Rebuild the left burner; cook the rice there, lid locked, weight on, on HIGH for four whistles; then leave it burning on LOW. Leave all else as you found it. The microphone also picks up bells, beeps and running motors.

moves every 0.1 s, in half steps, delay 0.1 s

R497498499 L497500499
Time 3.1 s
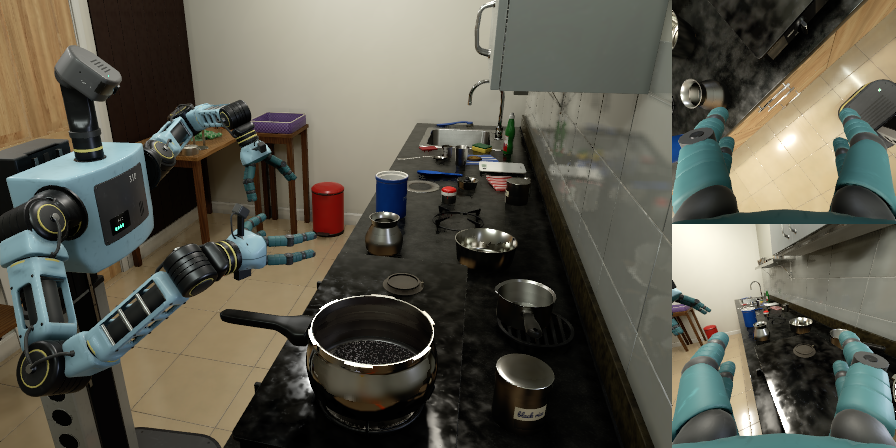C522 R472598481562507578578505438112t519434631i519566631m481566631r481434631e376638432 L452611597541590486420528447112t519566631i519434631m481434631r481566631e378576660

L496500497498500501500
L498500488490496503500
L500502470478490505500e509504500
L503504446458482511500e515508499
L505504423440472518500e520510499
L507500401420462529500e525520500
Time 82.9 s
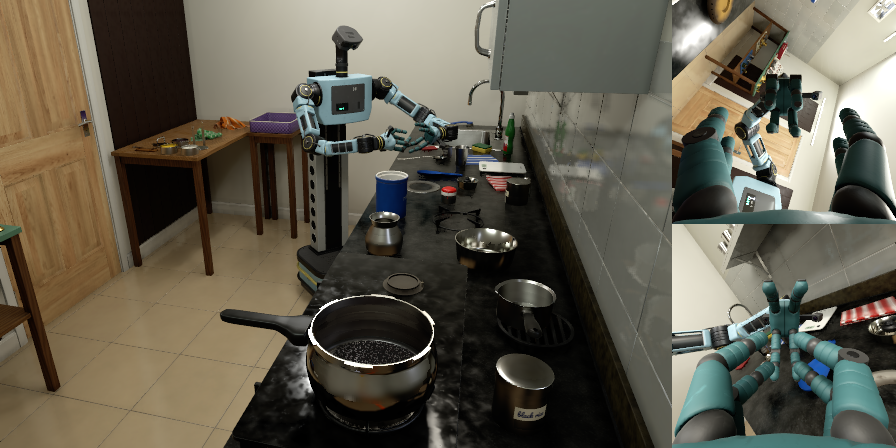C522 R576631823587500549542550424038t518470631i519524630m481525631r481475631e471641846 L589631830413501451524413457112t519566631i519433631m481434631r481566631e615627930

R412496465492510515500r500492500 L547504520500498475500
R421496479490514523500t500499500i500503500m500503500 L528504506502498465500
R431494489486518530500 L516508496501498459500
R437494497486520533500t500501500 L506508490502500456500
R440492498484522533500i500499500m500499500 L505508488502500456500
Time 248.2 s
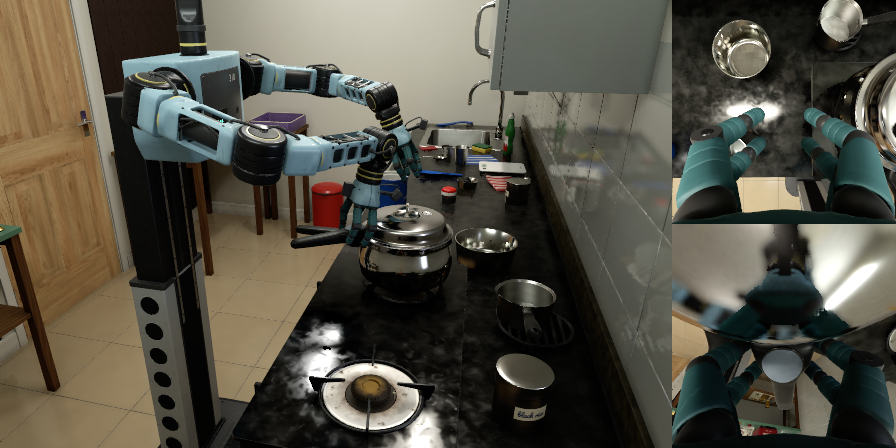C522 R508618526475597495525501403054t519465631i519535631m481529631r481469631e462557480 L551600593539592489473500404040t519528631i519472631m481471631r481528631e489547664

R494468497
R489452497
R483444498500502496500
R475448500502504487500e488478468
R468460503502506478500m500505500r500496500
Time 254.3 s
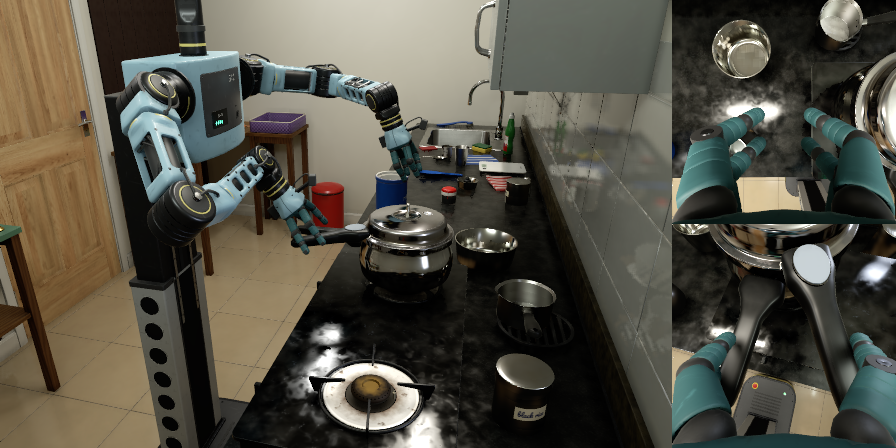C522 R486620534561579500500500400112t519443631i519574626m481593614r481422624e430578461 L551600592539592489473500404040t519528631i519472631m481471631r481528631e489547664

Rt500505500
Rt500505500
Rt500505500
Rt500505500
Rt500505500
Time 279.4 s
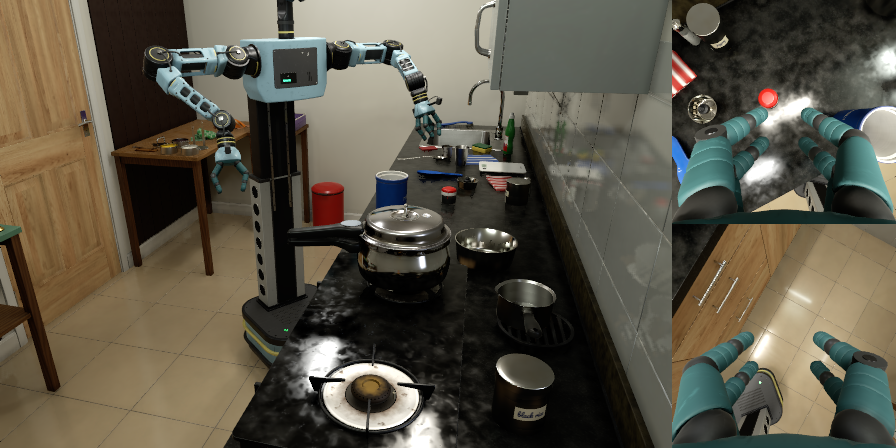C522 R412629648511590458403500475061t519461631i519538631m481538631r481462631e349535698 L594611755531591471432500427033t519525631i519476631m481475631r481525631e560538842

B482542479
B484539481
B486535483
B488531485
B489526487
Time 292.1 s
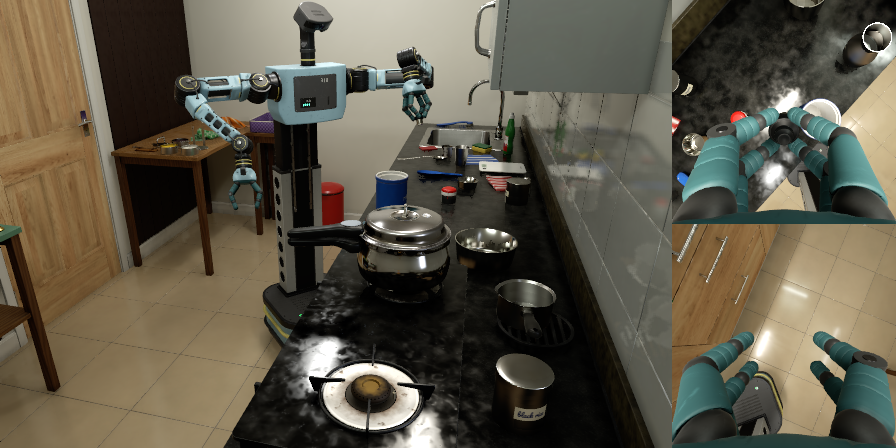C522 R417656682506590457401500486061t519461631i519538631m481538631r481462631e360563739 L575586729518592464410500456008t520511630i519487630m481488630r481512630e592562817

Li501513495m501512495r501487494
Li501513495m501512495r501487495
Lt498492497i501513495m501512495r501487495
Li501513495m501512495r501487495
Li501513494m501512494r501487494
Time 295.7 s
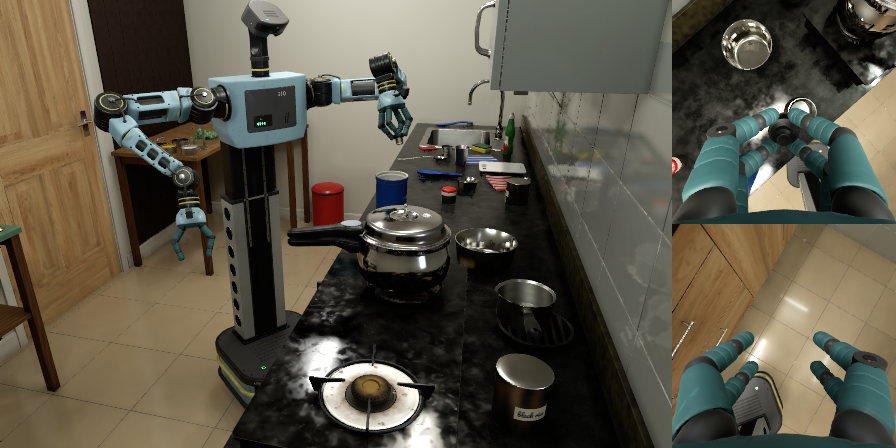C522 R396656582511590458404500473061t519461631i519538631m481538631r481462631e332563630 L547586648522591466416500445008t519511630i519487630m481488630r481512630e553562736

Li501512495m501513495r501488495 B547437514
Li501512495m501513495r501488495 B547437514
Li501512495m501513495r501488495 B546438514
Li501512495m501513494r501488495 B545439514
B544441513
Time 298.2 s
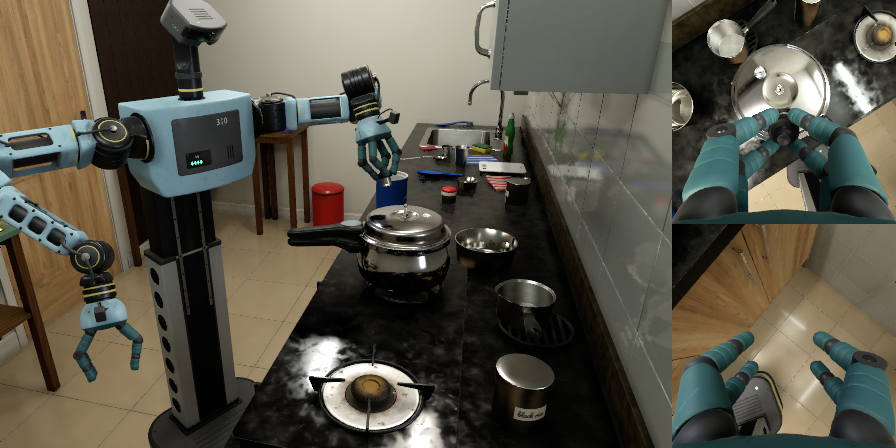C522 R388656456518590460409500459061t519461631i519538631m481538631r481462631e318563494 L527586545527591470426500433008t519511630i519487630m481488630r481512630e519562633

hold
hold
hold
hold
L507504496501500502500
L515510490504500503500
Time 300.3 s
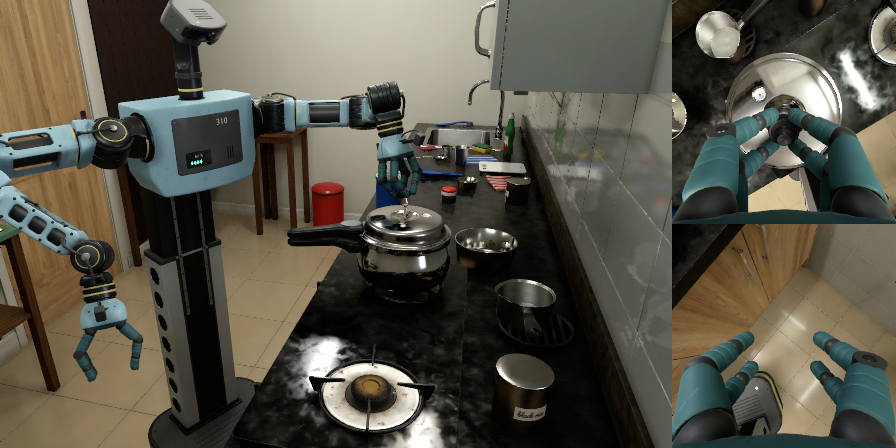C522 R388656456518590460409500459061t519461631i519538631m481538631r481462631e318563494 L538595536521595477426500433008t519511630i519487630m481488630r481512630e519564622

L505500497508500507500
L504500495512500510500
L506500494514500513500
L506500494514500513500
L506498494515500515500
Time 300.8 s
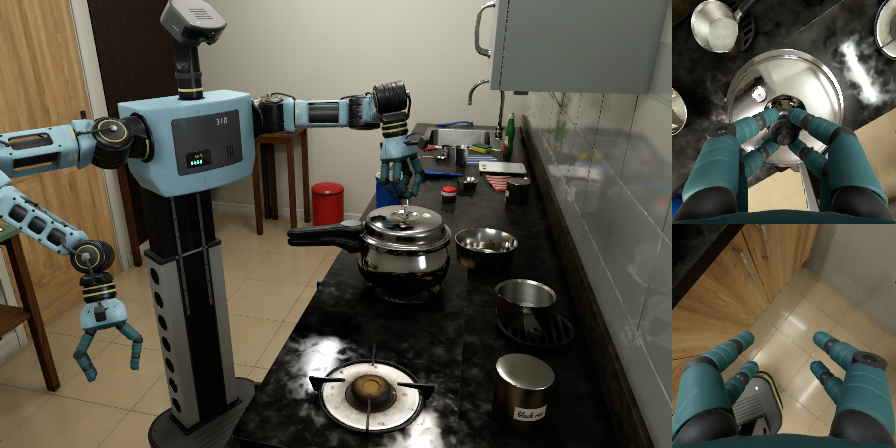C522 R388656456518590460409500459061t519461631i519538631m481538631r481462631e318563494 L538595535515597483426500433008t519512630i519487630m481488630r481512630e519564617

L506498494515500512500
L504498495515500512500
L503500496512500510500
L500500500508500507500
hold
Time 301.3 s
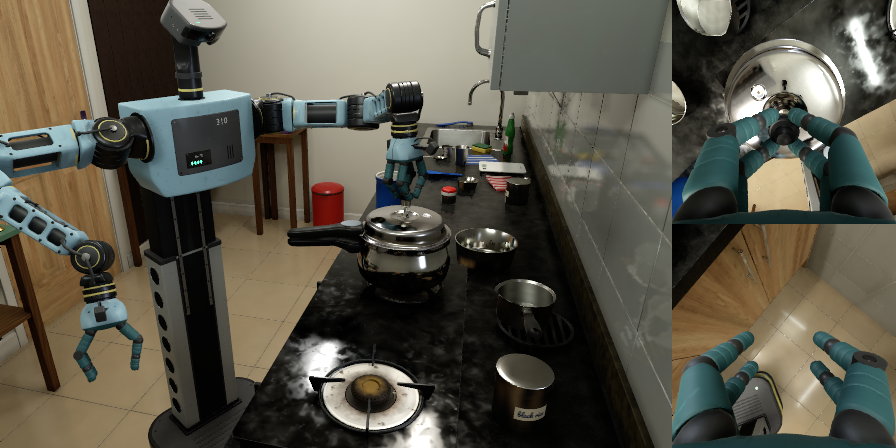C522 R388656456518590460409500459061t519461631i519538631m481538631r481462631e318563494 L539595535506600494426500433008t519512630i519487630m481488630r481512630e517562609

L499498503501500502500
L499498503
hold
hold
L499504503
L499508503
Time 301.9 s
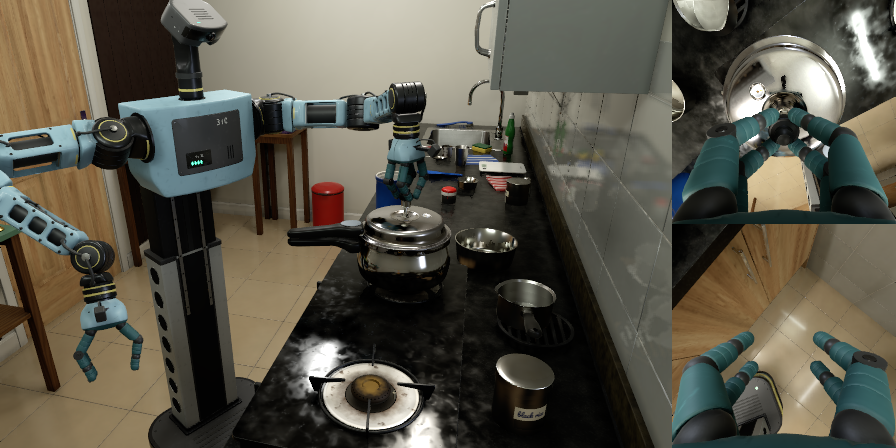C522 R388656456518590460409500459061t519461631i519538631m481538631r481462631e318563494 L539596535504600496426500433008t519512630i519487630m481488630r481512630e517562608

L499514503
L499518503
L499518503
L499516503
L499510503
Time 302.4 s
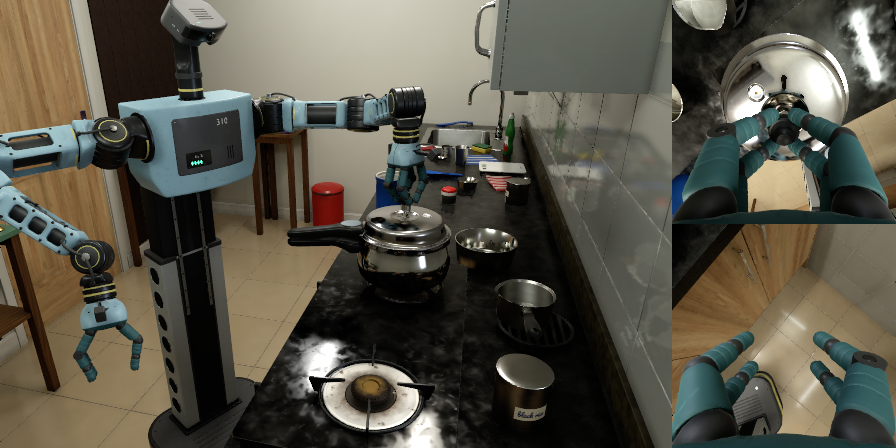C522 R388656456518590460409500459061t519461631i519538631m481538631r481462631e318563494 L539598535504600496426500433008t519512630i519487630m481488630r481512630e517563608

hold
hold
hold
L499500503
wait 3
Lt499493497i501510496m501511496r501490496
Lt500497499i500504498m500505498r500496498
L499502503t500501500i500499500m500499500r500501500
Lt500503500i500497500m500497500r500503500
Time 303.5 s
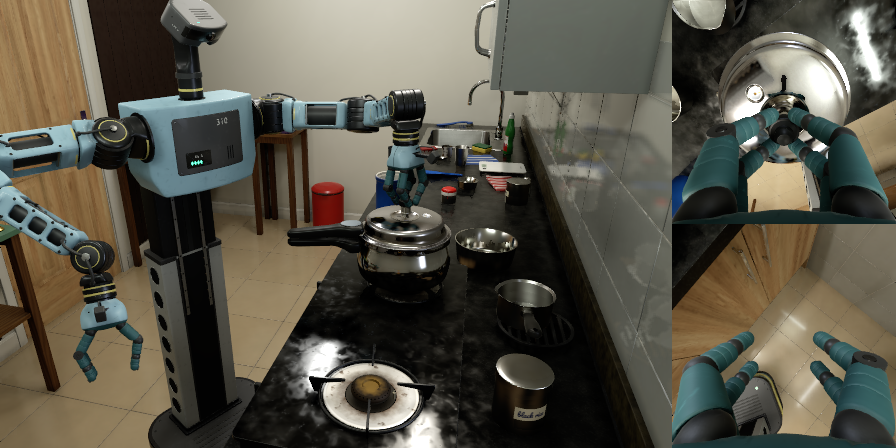C522 R388656456518590460409500459061t519461631i519538631m481538631r481462631e318563494 L539599535504600496426500433009t519512630i519487630m481488630r481513630e517564609

Lt500505500i500496500m500496500r500505500
L499502503t499509500i500491500m500491500r500509500
Lt499510501i500490501m500490501r500509501
Lt499506501i500495501m500493501r500505501
Lt500502501m500497501
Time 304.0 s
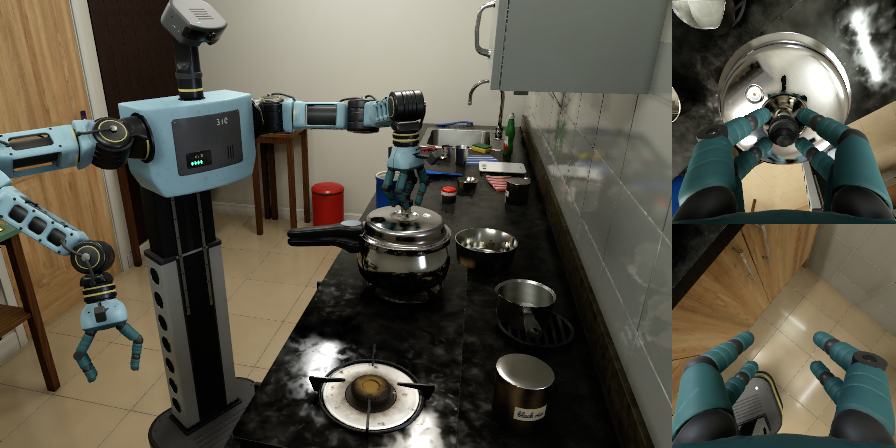C522 R388656456518590460409500459061t519461631i519538631m481538631r481462631e318563494 L539600534504600496426500433029t518522631i519477630m481478631r481522630e517564609

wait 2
L499498503m500501500
hold
L499496503
L499494503
L499484503
L499472503
L497458504497500499500
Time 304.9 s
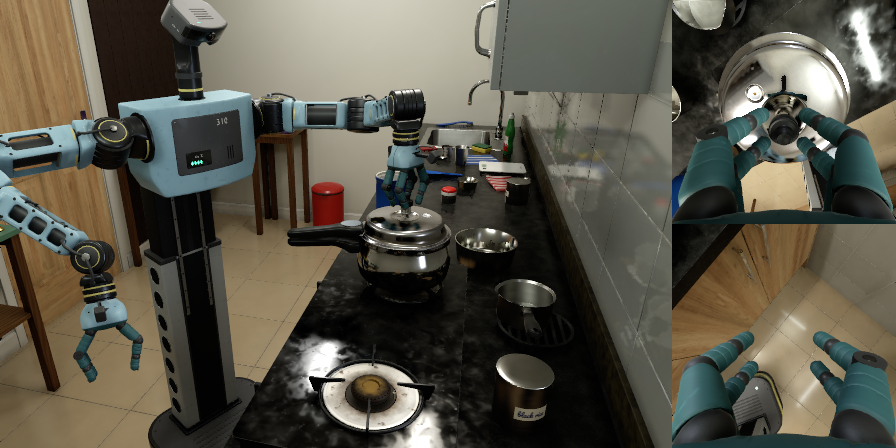C522 R388656456518590460409500459061t519461631i519538631m481538631r481462631e318563494 L539599534504600496426500433030t519523631i519477631m481477631r481523631e517564608

L495448503496502497500
L488450504489504492500
L482454505481508485500
L476464506472510481500
L472470506467512477500
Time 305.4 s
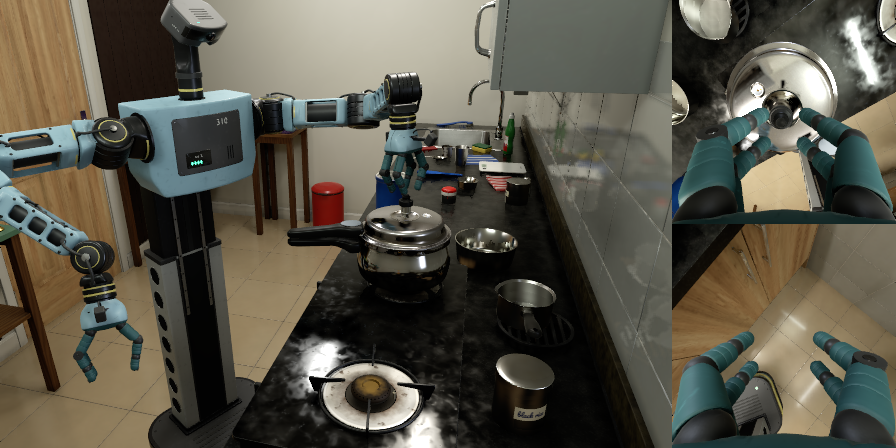C522 R388656455518590460409500459061t519461631i519538631m481538631r481462631e318563494 L538590534507599490425499434030t519523631i519477631m481477631r481523631e518561610

L469476505465514476500
L468476503464514474500
L468476503465516476500
L468476503465514476500e501508565
L469476505465514476500e498504564
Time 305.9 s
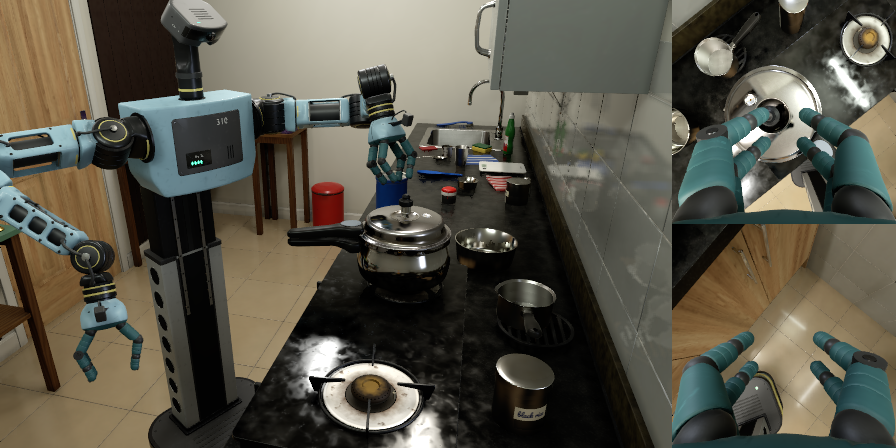C522 R388656456518590460409500459061t519461631i519538631m481538631r481462631e318563494 L532584534523591465418499442030t519523631i519477631m481477631r481523631e519563624

L471478504465514478500
L475482504472512481500
L480488504479510486500
L488492502487506493500
hold
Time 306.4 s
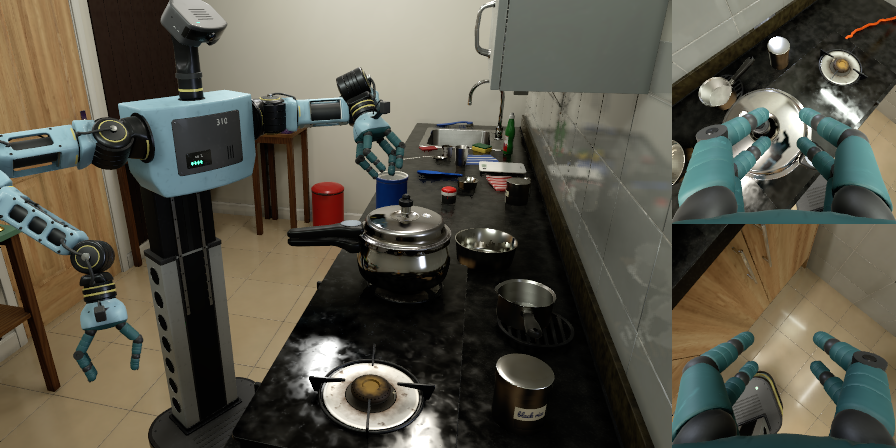C522 R388656456518590460409500459061t519461631i519538631m481538631r481462631e318563494 L527580534532577445414500450030t519523631i519477631m481477631r481523631e519564636

hold
hold
hold
B498500502
B489502511
B475504525
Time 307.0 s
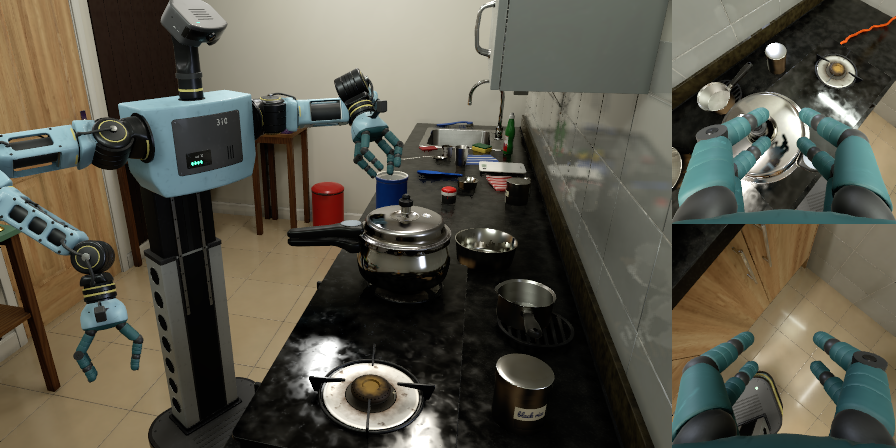C522 R388656456518590460409500459061t519461631i519538631m481538631r481462631e318563494 L526579534532574442413500451030t519523631i519477631m481477631r481523631e518565637

B460505539
B448506550
B440507557
B438507560
B440507559
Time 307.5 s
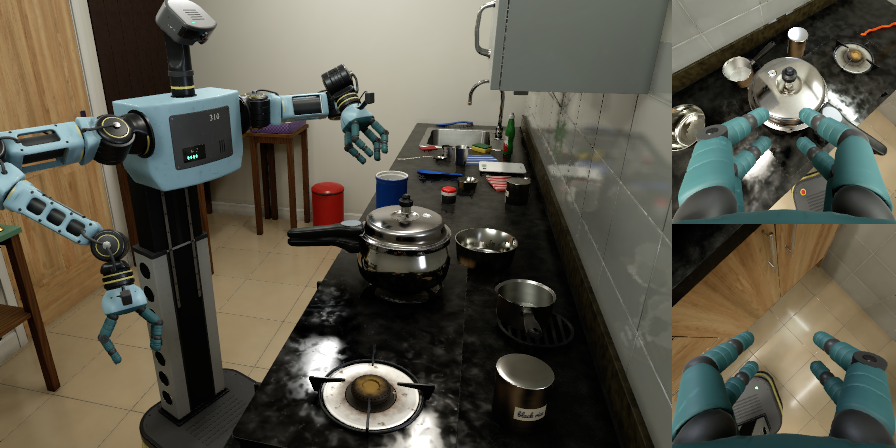C522 R395656473523590463416500446061t519461631i519538631m481538631r481462631e319562501 L520579570540574447421500439030t519523631i519477631m481477631r481523631e497565671

B447506553
B457505543
B470503529
B485502514
hold
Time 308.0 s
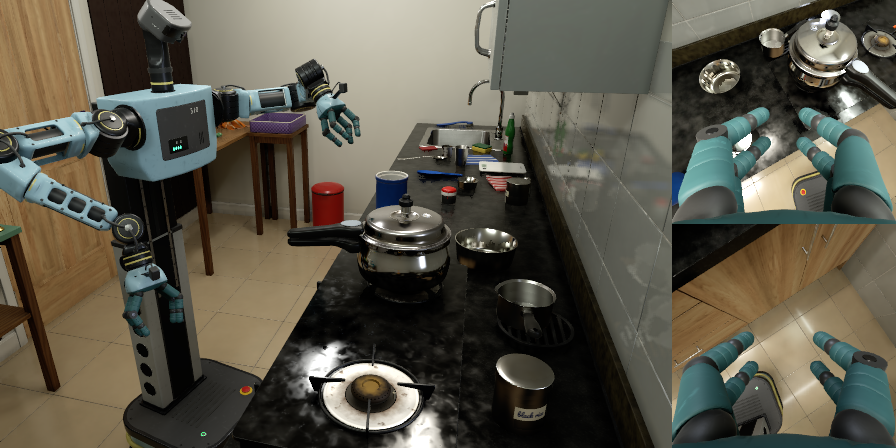C522 R399656494529590467426500432061t519461631i519538631m481538631r481462631e321563507 L506579611549574454432500427030t519523631i519477631m481477631r481523631e467565705

hold
hold
hold
L491494509499500498500
hold
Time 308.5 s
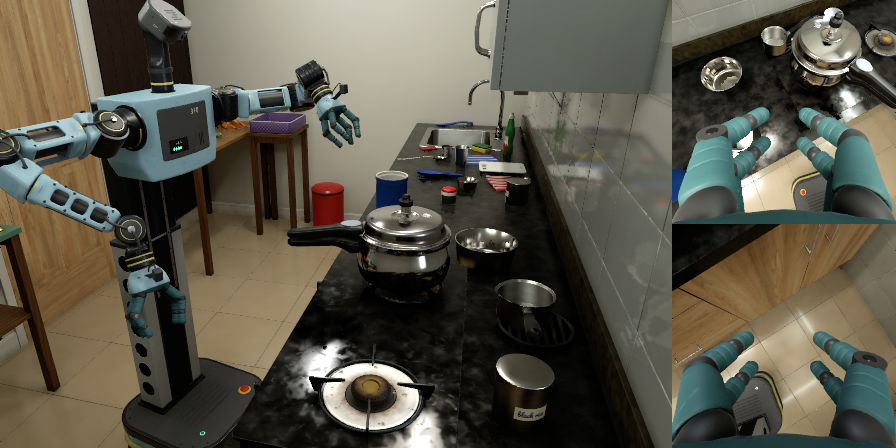C522 R400657493529590468427500432061t519461631i519538631m481538631r481462631e321563508 L507580610549575455432500426030t519523631i519477631m481477631r481523631e466565707

L497498504
hold
hold
hold
hold
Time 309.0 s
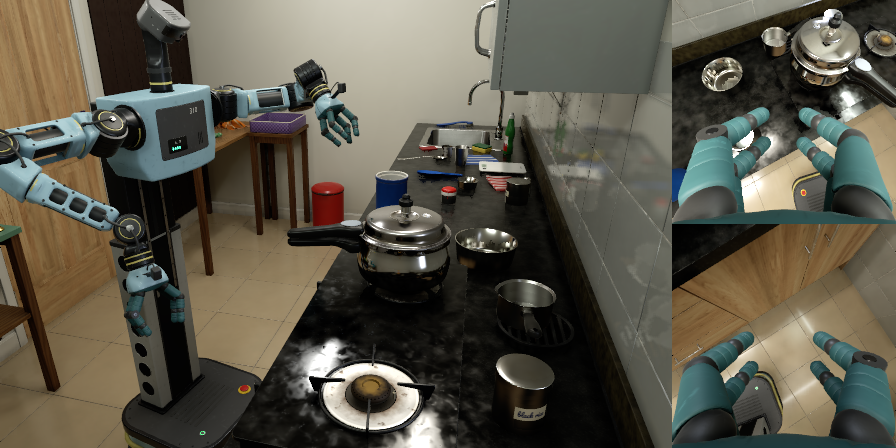C522 R400656494529590468427500432061t519461631i519538631m481538631r481462631e321563508 L506579611549574455432500426030t519523631i519477631m481477631r481523631e466565707

hold
R500500504
R508504511504494498500
R525514530508482498500
R547526559515464494500
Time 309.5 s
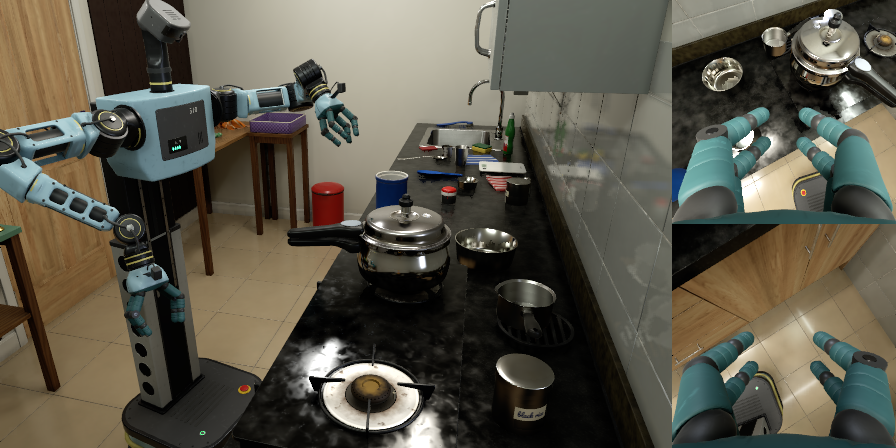C522 R400657494530590468427500432061t519461631i519538631m481538631r481462631e321563508 L506579611549574455432500426030t519523631i519477631m481477631r481523631e466565707

R571538591524448490500
R592542623530432480500
R611538654534422466500
R626526675533418451500e561586491
R638506687531420434500e563598499
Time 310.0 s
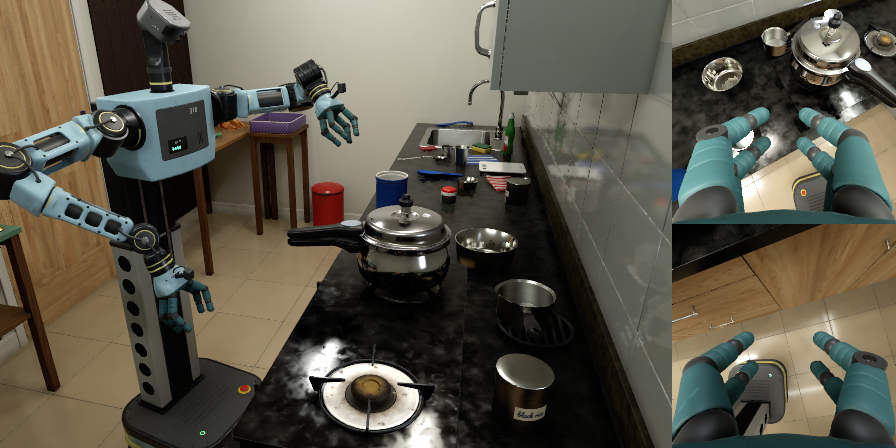C522 R415664514545589497458518411061t519461631i519538631m481538631r481462631e328572505 L506579611549574455432500426030t519523631i519477631m481477631r481523631e466565707

R644484686525430419500e563612512
R643464673518448407500e560618525
R638450646510472400500e557622540
R629444611500498401500e551622554
R613450569488524409500e543618568
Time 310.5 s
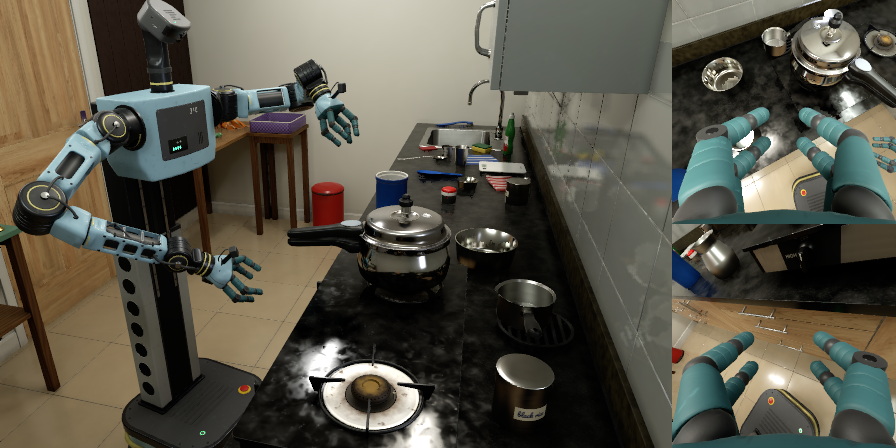C522 R445661551576552539520539410061t519461631i519538631m481538631r481462631e341594507 L506579611549574455432500426030t519523631i519477631m481477631r481523631e466565707

R592466533479544425500e535612579
R569488502472560447500e525602586
R545510483470566468500
R523530474471566488500
R504542473474560502500
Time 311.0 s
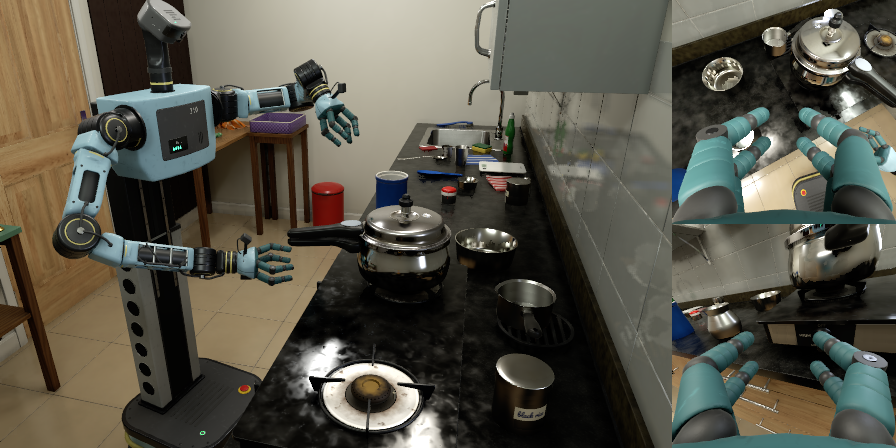C522 R465654559599510511509516402061t519461631i519538631m481538631r481462631e348616523 L506579611549574455432500426030t519523631i519477631m481477631r481523631e466565707

R493544479478550509500
R489536483484536513500
R491524491489522510500
hold
R496504497
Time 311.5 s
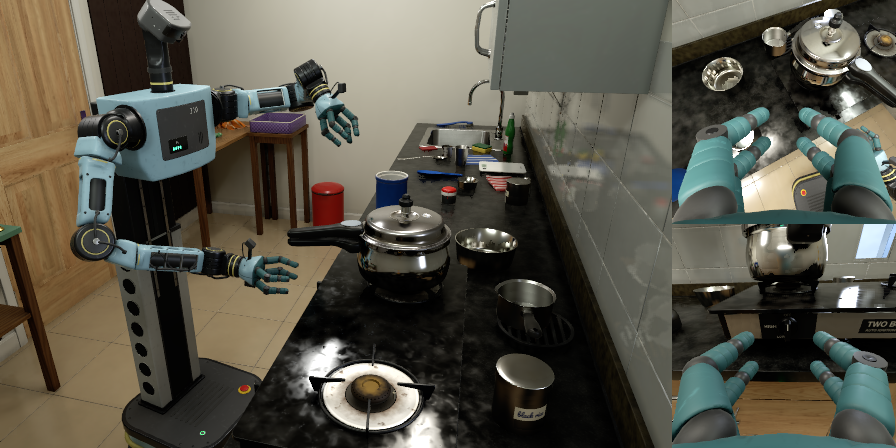C522 R465661554597513478478502403061t519461631i519538631m481538631r481462631e349625534 L506579611549574455432500426030t519523631i519477631m481477631r481523631e466565707

hold
hold
hold
R505500497499500498500t500509500i500491500m500491500r500508500
R513502495498500496500t500512500i500488500m500488500r500512500
R526506493498500492500t500512500i500488500m500488500r500512500
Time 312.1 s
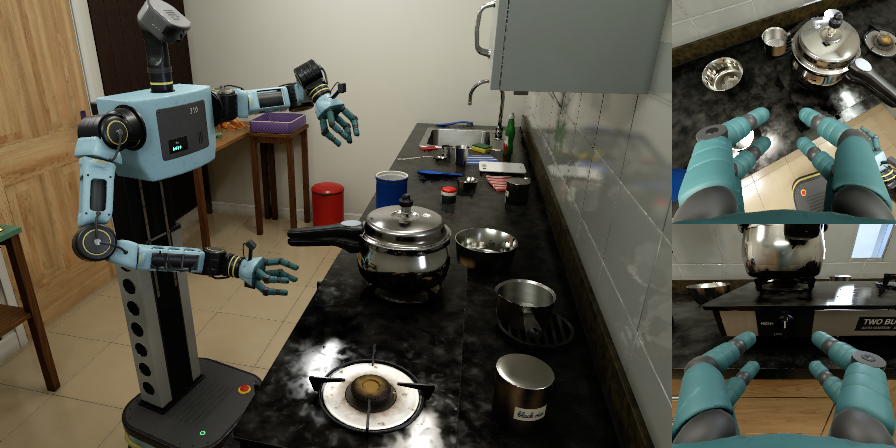C522 R465662553596514475475500403058t519463631i519537631m481537631r481463631e349625535 L506579611549574455432500426030t519523631i519477631m481477631r481523631e466565707

R536508490498500488500t500508499i500487498m500487498r500513498
R544512486497502486500t500503500i500496500m500497500r500504500
R549512485497502486500t500509498i500486497m500487497r500514497
R549510485496500488500t500500501i500502501m500502501r500498501
R545508487497500490500
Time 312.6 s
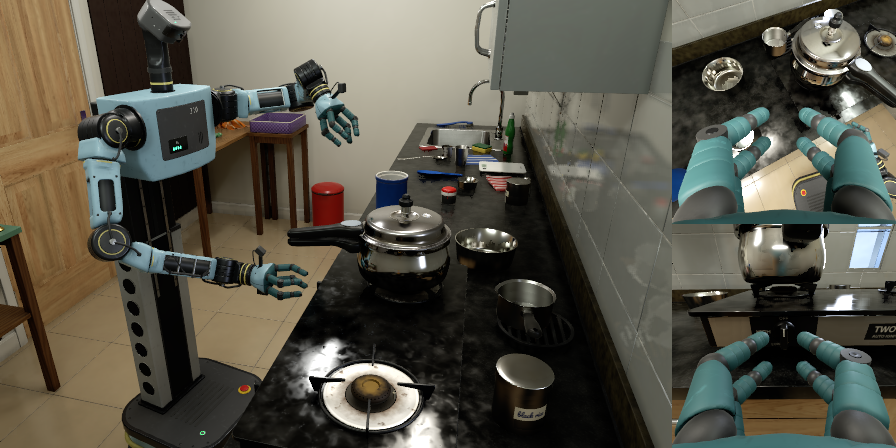C522 R474664551596504474474500403024t519479630i519519630m481520629r481481630e357627538 L506579611549574455432500426030t519523631i519477631m481477631r481523631e466565707

R541504487498500492500
R535502488
R531500490
R528500492
R521498493
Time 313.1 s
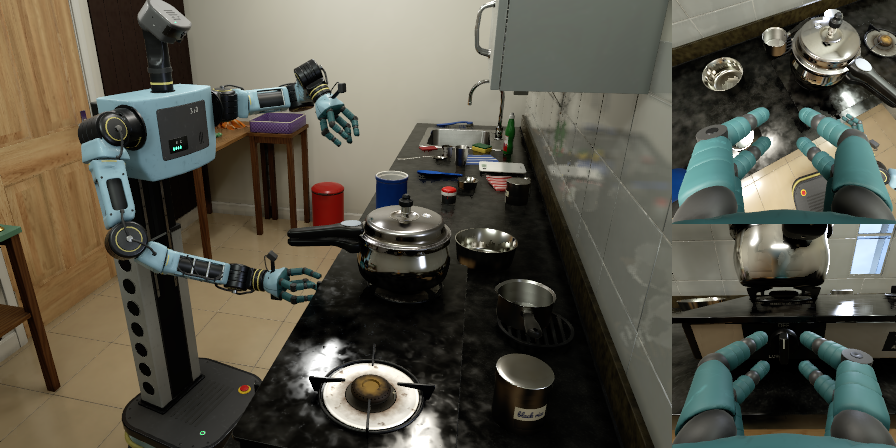C522 R483665548597500474474500403033t519476631i519525631m481525631r481475631e366627541 L506579611549574455432500426030t519523631i519477631m481477631r481523631e466565707

R515498494
hold
hold
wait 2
Rt500506500i500495500m500496500r500505500
hold
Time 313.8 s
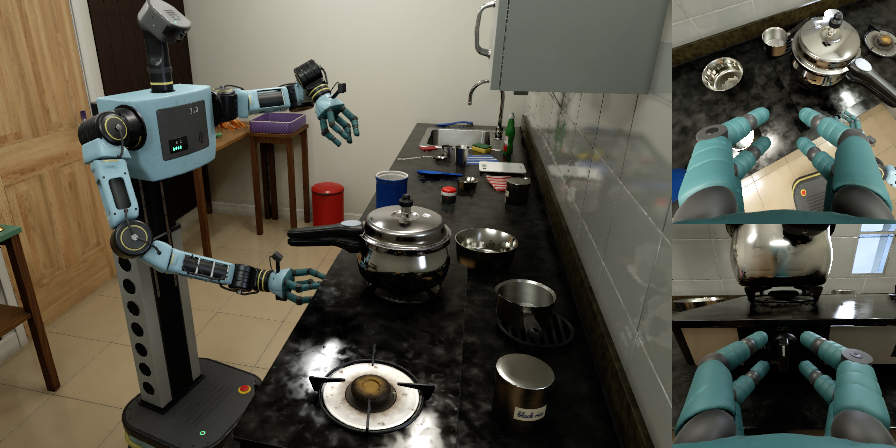C522 R486665548597500474474500403033t519476631i519525631m481525631r481475631e369627542 L506579611549574455432500426030t519523631i519477631m481477631r481523631e466565707

Rt500506500i500495500m500496500r500505500
Rt500506500i500495500m500496500r500505500
Rt500506500i500495500m500496500r500505500
Rt500506500i500495500m500496500r500505500
Rt500506500i500495500m500496500r500505500
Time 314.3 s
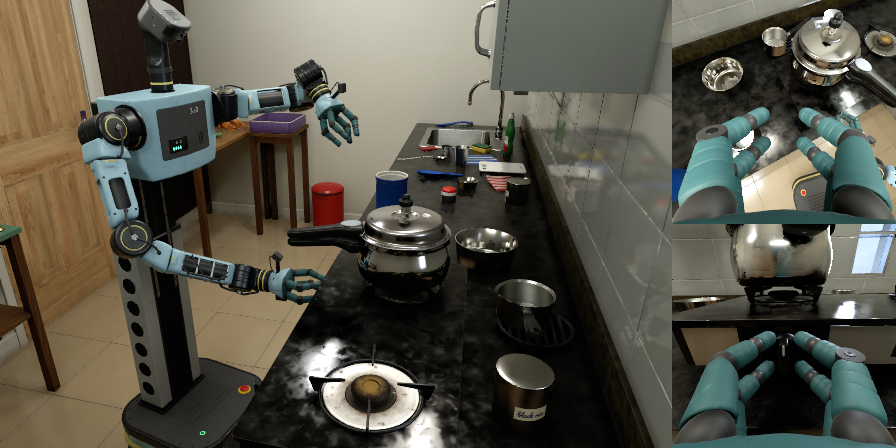C522 R486665547597500474474500403016t519485631i519518631m481519631r481482631e369627542 L506579611549574455432500426030t519523631i519477631m481477631r481523631e466565707

Rt500506500i500495500m500496500r500505500
Rt499500499i500495500m500496500r500505500
Ri500495500m500496500r500505500
Ri500500499m500496500r500503500
Ri500501499m500496500r500500499
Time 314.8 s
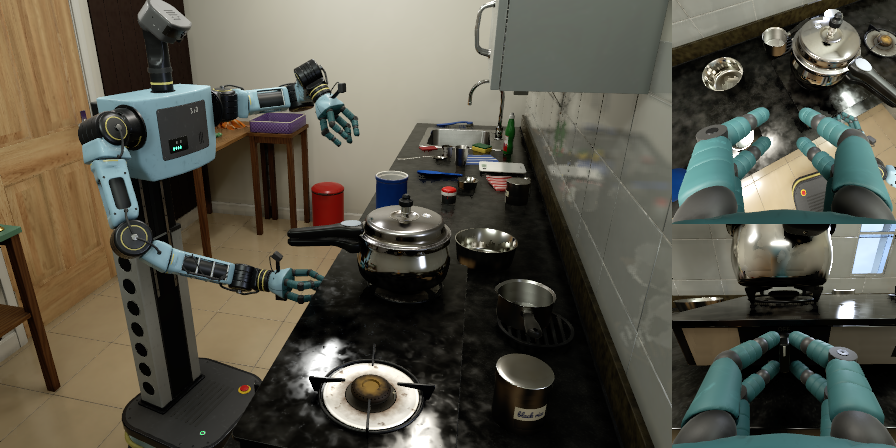C522 R486665548597500474474500403009t518487631i519512632m481513631r481488632e369627542 L506579612549574455432500426030t519523631i519477631m481477631r481523631e466565707

Ri500498499m500501500r500503499
Rt500506498i500489497m500493497r500512496
Rt500511495i500481492m500484492r500520491
Rt500515493i500477488m500478489r500525487
hold
Rt500513494m500480490
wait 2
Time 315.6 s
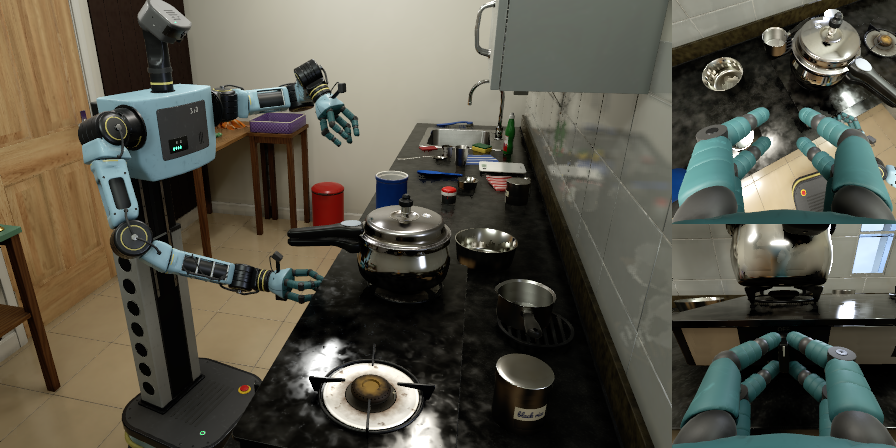C522 R486665548597500474474500403005t518489630i519510631m481511630r481489631e369627542 L506579611549574455432500426030t519523631i519477631m481477631r481523631e466565707

R497500499464500510500
R497500499429500519500e506498499
R497500499400500525500
R497500499392500527500
R497500499391500528500
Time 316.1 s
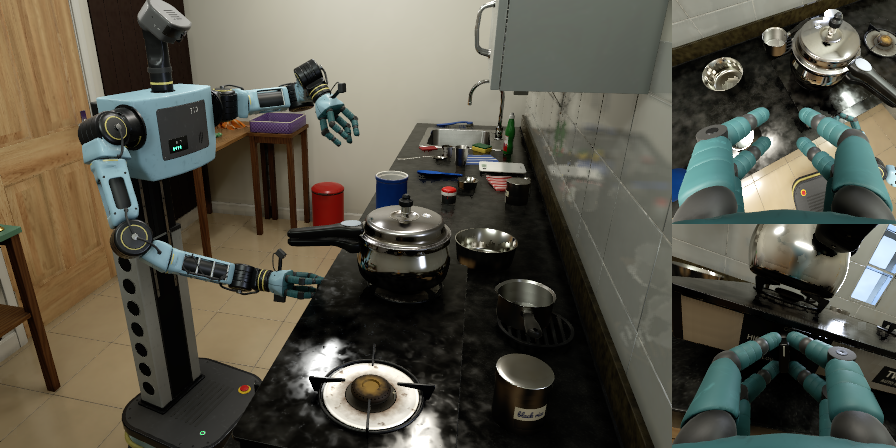C522 R486665548597500474476461411005t518490630i519511631m481511630r481489631e369626542 L506579612549574455432500426030t519523631i519477631m481477631r481523631e466565707

R497498499391500528500
R497498499391500528500e504498498
R497498499391500528500
R499498498391500528500
R498498496395500528500
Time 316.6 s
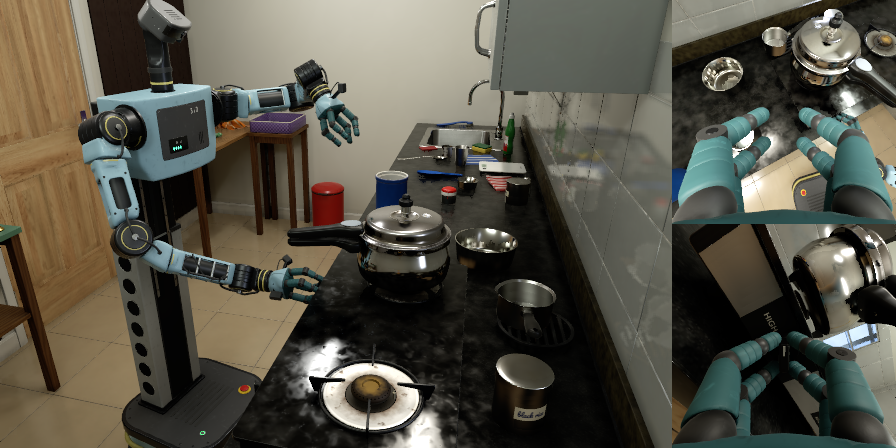C522 R486665548597500474491406466005t518490630i519511631m481511630r481489631e369627542 L506579611549574455432500426030t519523631i519477631m481477631r481523631e466565707

R498498496424500520500
hold
hold
hold
hold
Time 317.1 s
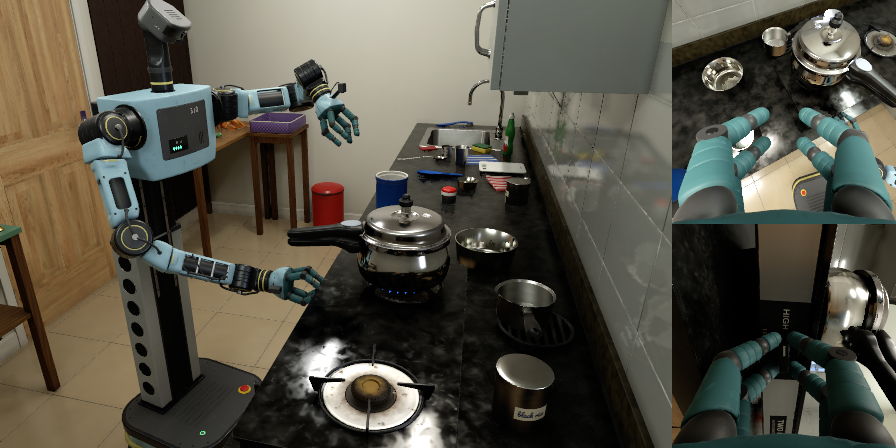C522 R486665548597500474502400506005t518490630i519511631m481510630r481489631e369627543 L506579612549574455432500426030t519523631i519477631m481477631r481523631e466565707

L494508497500504496500
L489518497502508490500
Rt500512495i500477487 L484536495502516483500
L478552493503522476500
L473564492504526469500
L470570491505530466500
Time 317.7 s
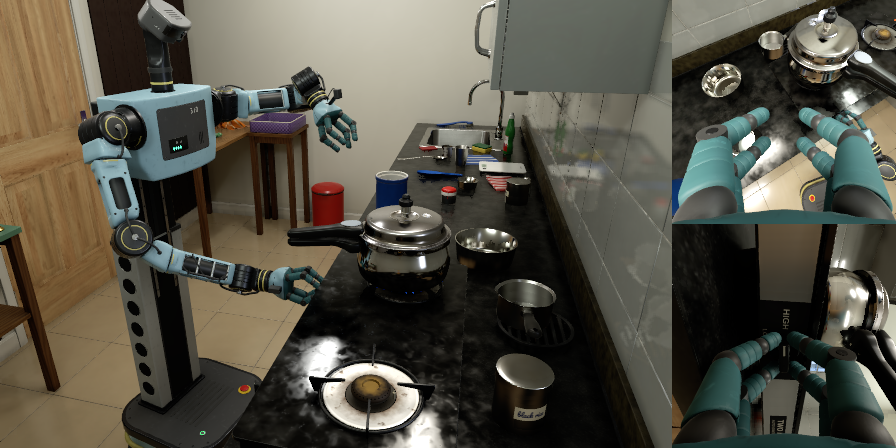C522 R486665548597500474502400506005t519490630i519511631m481510630r481489631e369627543 L505583611551572452429505430030t519523631i519477631m481477631r481523631e464567710

L469572492504532464500
L471574493504532464500
L471574493504532464500
L470574491504532464500
L470574491504532464500
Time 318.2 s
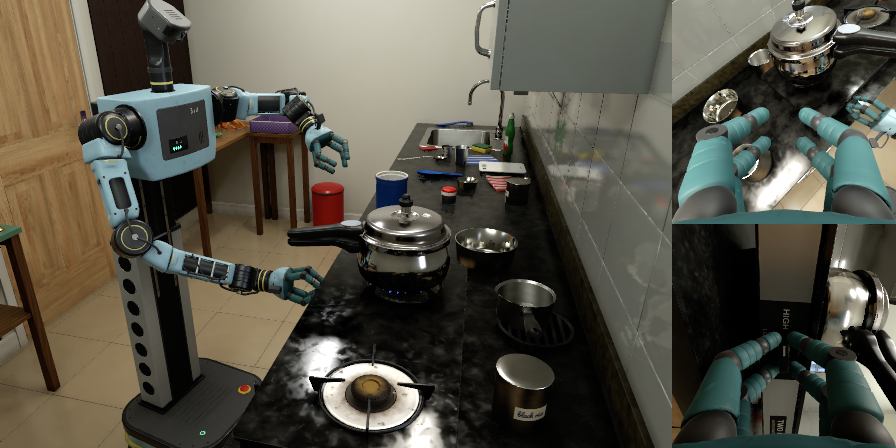C522 R486665548597500474502400506005t519490630i519511631m481510630r481489631e369627543 L500598609556559443419526447030t519523631i519477631m481477631r481523631e459572717

L470574491504532464500
L470574491504532464500
L471574493504530464500
L471574493504530464500
L471574493504530464500e490526503
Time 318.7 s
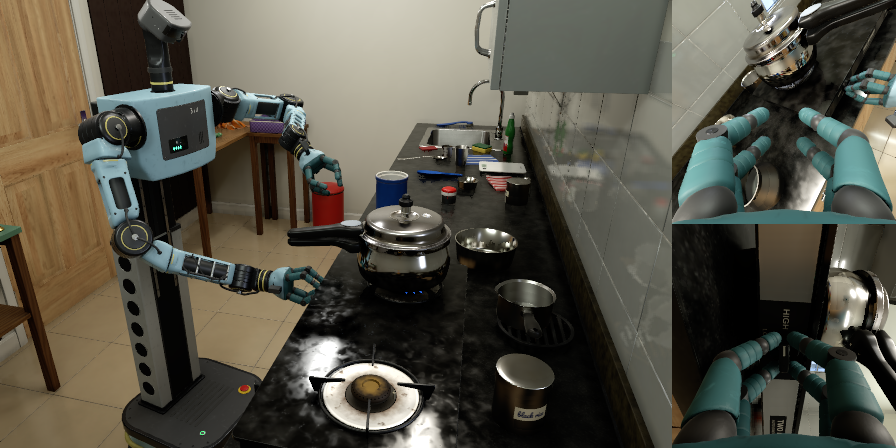C522 R486665548597500474502400506005t519490630i519511631m481510630r481489631e369627543 L494615607556545430420550469030t519523631i519477631m481477631r481523631e455578721

L471574493505532466500
L471574493504532464500
L471574493504532464500
L473574492504532464500
L473570492505530466500
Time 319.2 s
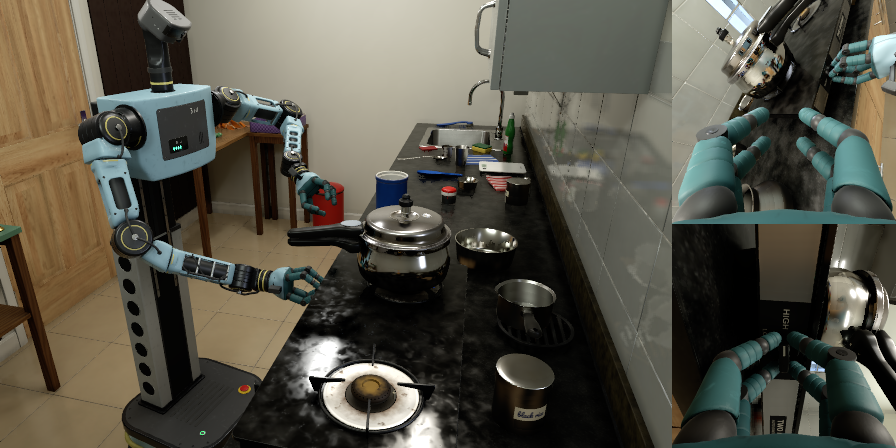C522 R486665548597500474502400506005t519490630i519511631m481510630r481489631e369627543 L489630606549534419430570487030t519523631i519477631m481477631r481523631e452585721

L476566492506528468500
L479554495504522473500
L484538495503518480500
Rt500511495i500476486 L489522497502510487500
hold
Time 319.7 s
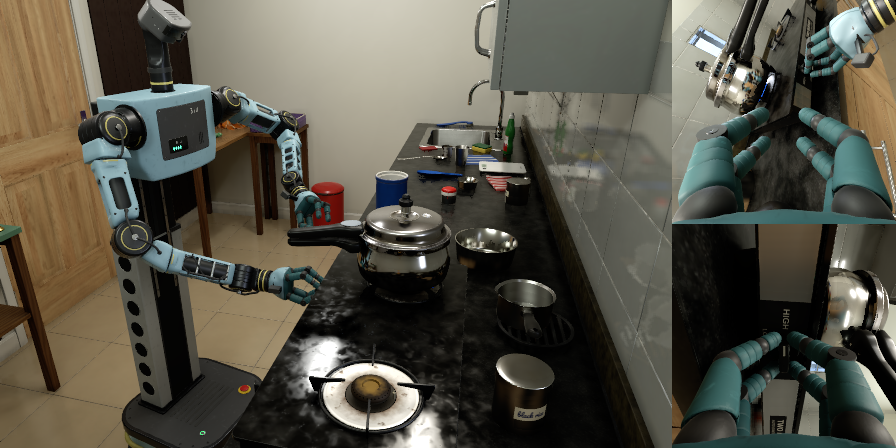C522 R486665548597500474502400506005t519490630i519511631m481510630r481489631e369627543 L484643604539526412446584501030t519523631i519477631m481477631r481523631e449594719

hold
L497498499
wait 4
L497496495
hold
hold
